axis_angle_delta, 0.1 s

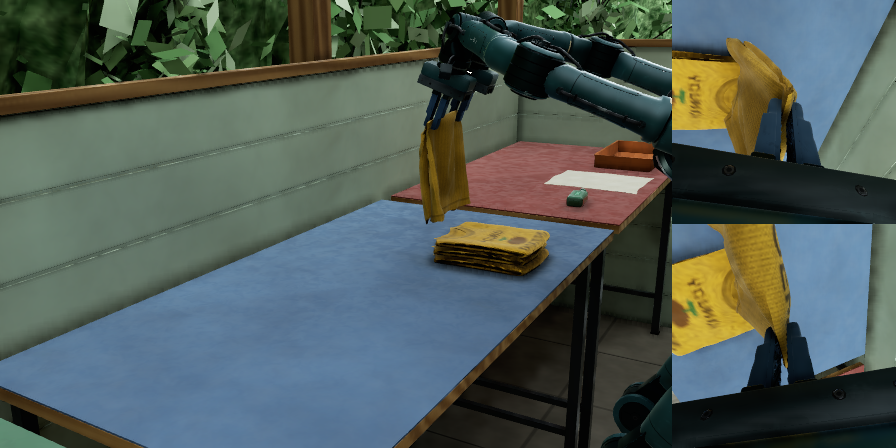R 612 -64 1123, 35 1 -94, 94 0 35, 8. L 613 72 1122, 35 -1 -94, 94 0 35, 7. Base. Camera -39 1579 1354, 49 -83 -27, -86 -51 -2

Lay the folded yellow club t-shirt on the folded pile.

right position: 0.0 0.0 0.0; rotation: -0.64 0.07 0.77 0.1; gripper: 0.7
left position: 0.0 0.0 0.0; rotation: -0.62 0.01 0.78 0.1; gripper: 0.4
base: -0.4 -2.1 0.1
